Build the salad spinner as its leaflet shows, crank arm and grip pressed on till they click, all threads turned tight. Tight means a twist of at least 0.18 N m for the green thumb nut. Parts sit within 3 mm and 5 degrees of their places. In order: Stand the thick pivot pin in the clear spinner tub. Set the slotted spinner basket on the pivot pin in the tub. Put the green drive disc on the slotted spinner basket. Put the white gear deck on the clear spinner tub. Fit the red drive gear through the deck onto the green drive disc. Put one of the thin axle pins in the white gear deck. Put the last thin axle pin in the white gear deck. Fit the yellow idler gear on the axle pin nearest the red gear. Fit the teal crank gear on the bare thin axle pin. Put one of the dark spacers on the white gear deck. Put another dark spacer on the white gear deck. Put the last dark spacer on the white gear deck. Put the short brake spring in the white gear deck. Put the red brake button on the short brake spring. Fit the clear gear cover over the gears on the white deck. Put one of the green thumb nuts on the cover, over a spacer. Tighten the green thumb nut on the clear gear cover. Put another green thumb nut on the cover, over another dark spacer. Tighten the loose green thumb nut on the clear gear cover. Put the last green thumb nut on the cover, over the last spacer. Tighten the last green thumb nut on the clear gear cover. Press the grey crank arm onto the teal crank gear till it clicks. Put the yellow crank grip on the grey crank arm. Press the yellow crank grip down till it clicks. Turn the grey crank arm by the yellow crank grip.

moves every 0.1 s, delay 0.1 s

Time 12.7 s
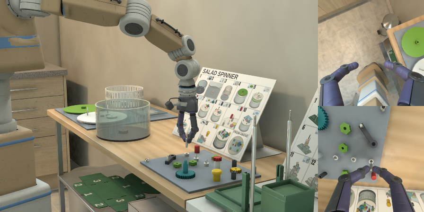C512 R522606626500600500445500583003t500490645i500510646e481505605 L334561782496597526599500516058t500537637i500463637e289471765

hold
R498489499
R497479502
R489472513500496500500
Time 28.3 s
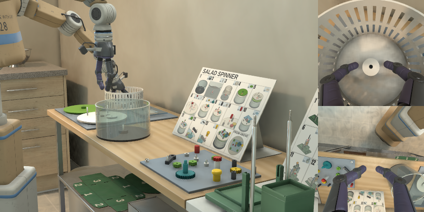C512 R454561628499600500446499584022t500481646i500519646e411476598 L456619829533587537575500434058t500537637i500463637e396517789

hold
Lt500495496i500505494
Lt500495494
Li500505495
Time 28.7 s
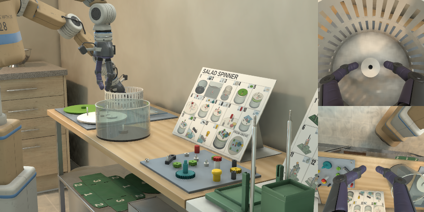C512 R454561628499600500446499584022t500481646i500519646e411476598 L456620829533587537575500434052t500535634i500466634e396518789

Li500504498
Lt500499499i500504499
Li500505500
Lt500498500i500505500
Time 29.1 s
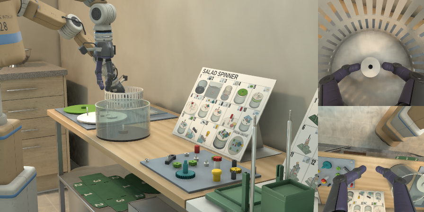C512 R454561628499600500446499584022t500481646i500519646e411476598 L455620829533587537575500434044t500532630i500471631e396518789

Lt500497500i500505500
Li500505500
Lt500494500i500500499
Li500499500
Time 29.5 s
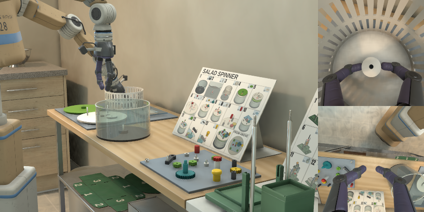C512 R454561628499600500446499584022t500481646i500519646e411476598 L455620830533587537575500434036t500529630i500476631e396518789

Lt500499500i500501500
Lt500496498i500512496
Lt500491495i500521490
Lt500485492i500526485
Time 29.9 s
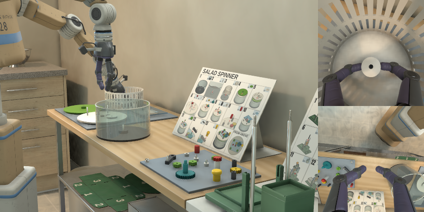C512 R454561628499600500446499584022t500481646i500519646e411476598 L455620829533587537575500434033t500526630i500477630e396518789

Lt500485493i500523487
L499493499t500484492i500525486
L499485499t500484493
L498480499
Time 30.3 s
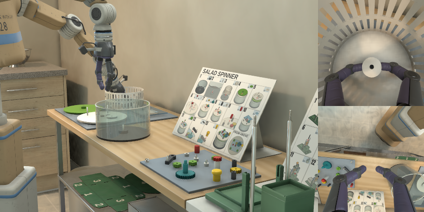C512 R454561628499600500446499584022t500481646i500519646e411476598 L456619830533587538575500434031t500526630i500478630e395516790

L497479499
L498484498
hold
L499496499
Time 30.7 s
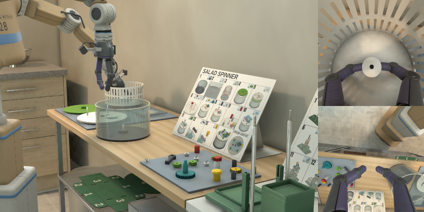C512 R454561628499600500446499584022t500481646i500519646e411476598 L455613829533587538575500434031t500526630i500478630e394511793

hold
hold
L501491484500504501500
L505484467499508502500
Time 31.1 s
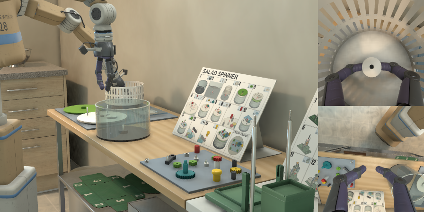C512 R454561628499600500446499584022t500481646i500519646e411476598 L455612829533587537575500434031t500526630i500478630e394510794

L509477452499511502500
L511474444499513502500
L511473437498515502500
L511473436498516502500
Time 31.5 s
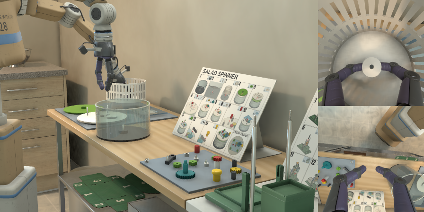C512 R454561628499600500446499584022t500481646i500519646e411476598 L460604809537588530562501422031t500526630i500478630e394502795

L509473436499516502500e515484490
L508473435499515502500
L506474437499515502500
L505475435499515501500
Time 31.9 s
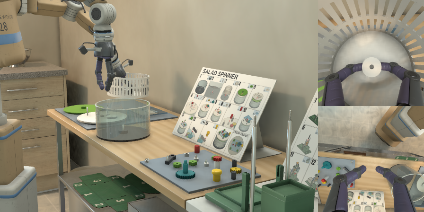C512 R454561628499600500446499584022t500481646i500519646e411476598 L464594782540589520543501410031t500526630i500478630e400496791

L503478435499515500500
L501481433499516500500
L499486433499516500500
L498491432499515499500
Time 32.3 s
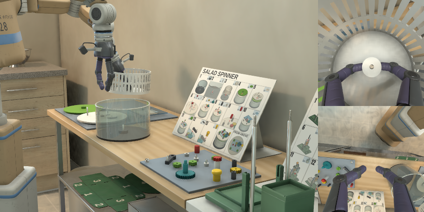C512 R454561628499600500446499584022t500481646i500519646e411476598 L466585755543590510522500402031t500526630i500478630e408493783

L496495431500515499500e524499463
L495497433500515498500e522499462
L495498432500515498500
L494499435500515498500
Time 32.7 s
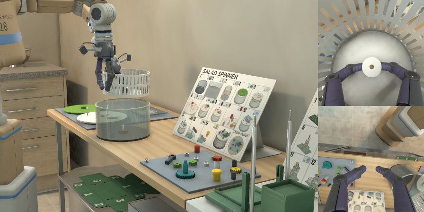C512 R454561628499600500446499584022t500481646i500519646e411476598 L465584726546589500500500400031t500526630i500478630e417493767

L495503447500512498500
L496508462500509498500
L497512479
L498514491499502499500
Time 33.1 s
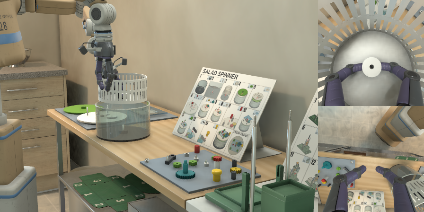C512 R454561628499600500446499584022t500481646i500519646e411476598 L464587706548588493484501401031t500526630i500478630e420497756

L498515497
L498513499
L499507500
hold
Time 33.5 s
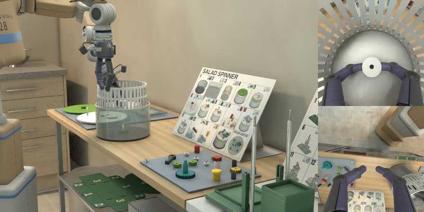C512 R454561628499600500446499584022t500481646i500519646e411476598 L464594704548587492484500401031t500526630i500478630e420501755

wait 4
L498498500
hold
hold
hold
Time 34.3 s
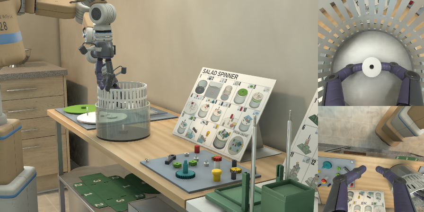C512 R454561628499600500446499584022t500481646i500519646e411476598 L463594705548587492483500401031t500526630i500478630e420501755

L499499500
L500502500500499500500
L500514500
L499526500
L498533500
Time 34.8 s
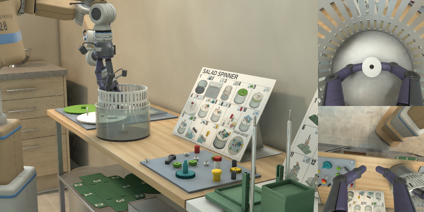C512 R454561628499600500446499584022t500481646i500519646e411476598 L464600705548587492484500401031t500526630i500478630e420505754

L498531500
L498523500
L498515500
L499510500
